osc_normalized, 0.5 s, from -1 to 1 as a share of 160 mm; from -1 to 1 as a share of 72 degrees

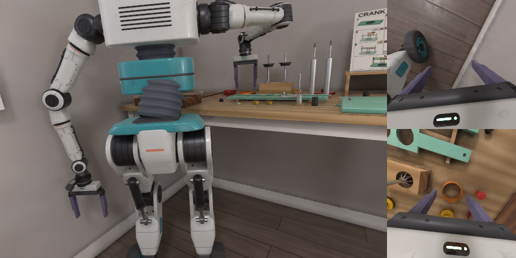R 476 -414 885, 0 0 -100, 39 92 0, 95. L 41 401 361, 0 0 -100, 0 100 0, 128. Base. Camera -818 -182 988, 96 7 -26, 5 -100 -7

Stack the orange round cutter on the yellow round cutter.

[-0.004, 0.008, -0.091, 0.000, 0.000, 0.000, -0.48, 0.000, 0.000, 0.000, 0.000, 0.000, 0.000, -1.00, 0.000, 0.000, 0.000]
